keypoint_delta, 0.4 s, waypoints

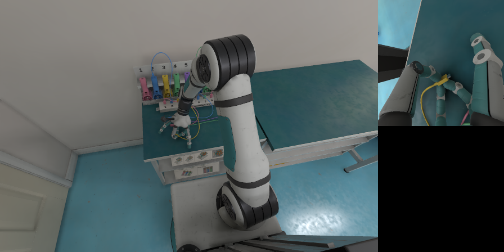R -64 748 438, -23 89 -40, 43 46 78, 8, tips 0 -13 132, 91 -29 144, 7 9 131, -7 9 131, -91 -29 144. Base. Head -10 56. Camera 756, 0 83 56, 100 0 0

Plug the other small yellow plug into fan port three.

R500501499491490483510511518t500492500i514495491m507511501r492511502l487496492 B500500500
